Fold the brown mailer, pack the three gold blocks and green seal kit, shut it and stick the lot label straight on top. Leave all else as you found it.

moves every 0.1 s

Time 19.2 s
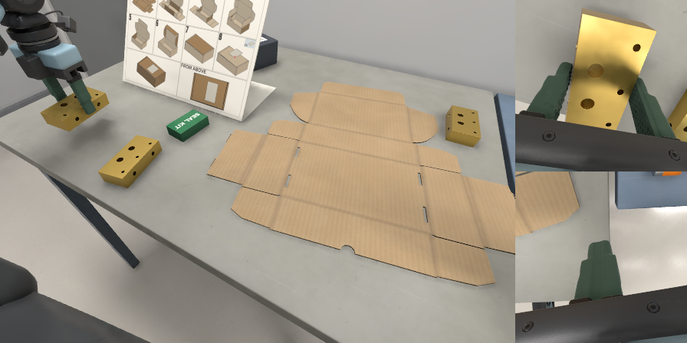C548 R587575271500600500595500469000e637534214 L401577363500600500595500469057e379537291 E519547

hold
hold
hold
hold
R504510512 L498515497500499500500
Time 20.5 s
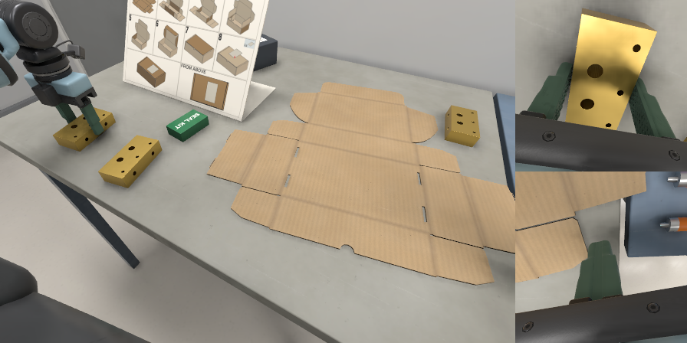C548 R591585284500600500595500470000e635539221 L400590362500600500595500470057e376542290 E519547

hold
L500503500500500500514
L500503500500500500512
hold
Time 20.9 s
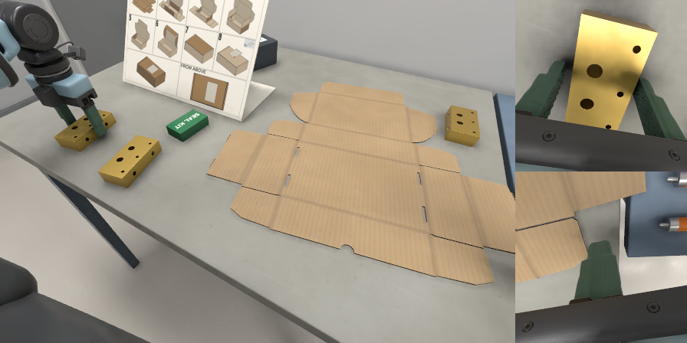C548 R591585284500600500595500470000e635539221 L400590362501600500595499470069e376542290 E519547

hold
L500498499
L500494500
L502482499500500500460
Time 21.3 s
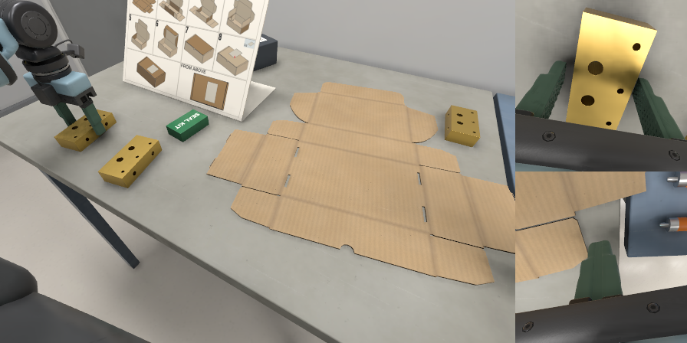C548 R591585284500600500595500470000e635539221 L400588362500600500596500470062e376541290 E519547

L506466497500500500460
L519466490500500500460
L539479480500500500490e499492499
L551495472500500500490e500496500
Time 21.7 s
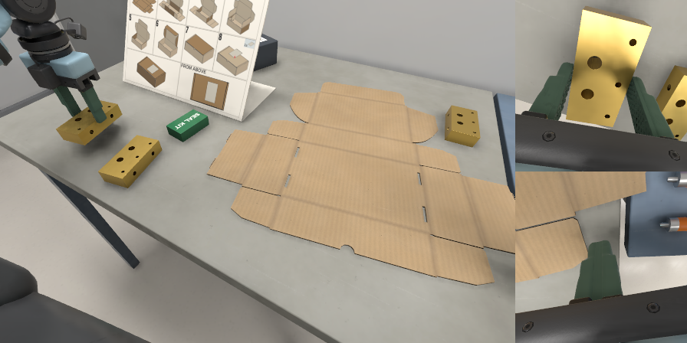C548 R591585284500600500595500470000e635539221 L412578356500600500596500470055e377538290 E519547

L553502470500500500490e502499502
L553503470
L553503470
L554504470
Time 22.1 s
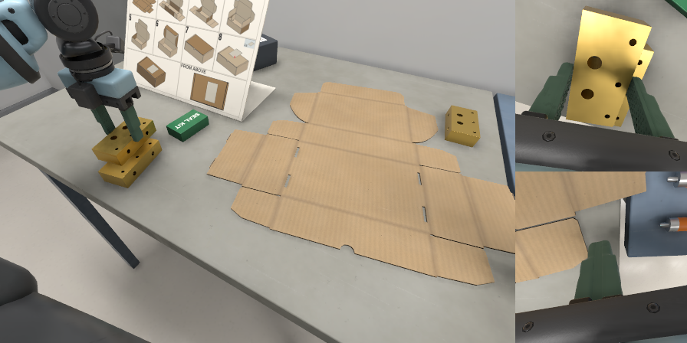C548 R591585284500600500595500470000e635539221 L436580343500600500596500471055e379538292 E519547

L554504470e517498515
L553505470e521498517
L553507470e525500519
L554509470e529500520
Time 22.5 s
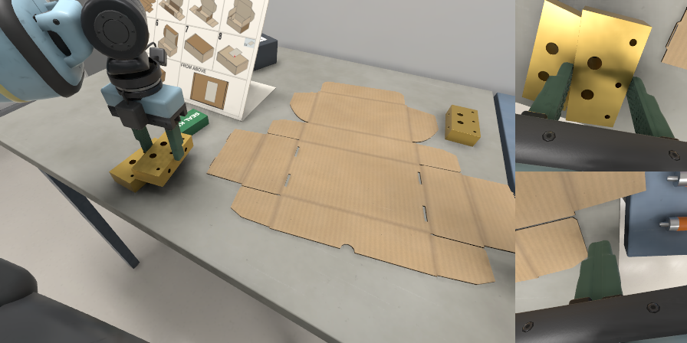C548 R591584284500600500595500470000e635539222 L459580331499600501596502471055e388537300 E519547

L555509470e535499521
L554509470e537500520
L553504471e541498519
L540502477
